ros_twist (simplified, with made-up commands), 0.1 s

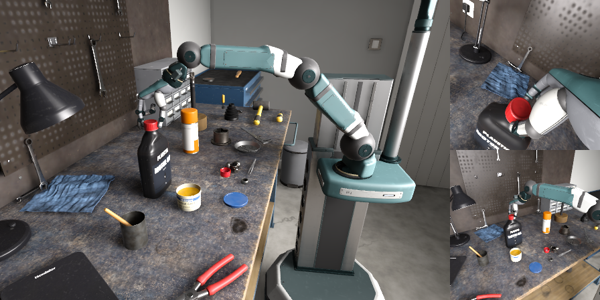R 254 -683 1098, 25 -3 -97, -8 -100 1, 24, tips 13 19 124, 15 71 126, 7 44 66. Camera 1080 -352 1400, -90 -11 -42, -12 99 0

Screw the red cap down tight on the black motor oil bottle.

twist: {linear: {x: -0.005, y: -0.002, z: -0.001}, angular: {x: -0.28, y: -0.98, z: -0.94}}
gripper: {position: 0.009}
thumb: {thumb_x: 0.000, thumb_y: 0.000, thumb_z: 0.000}
index: {index_x: 0.000, index_y: 0.000, index_z: 0.000}
middle: {middle_x: 0.000, middle_y: 0.000, middle_z: 0.000}
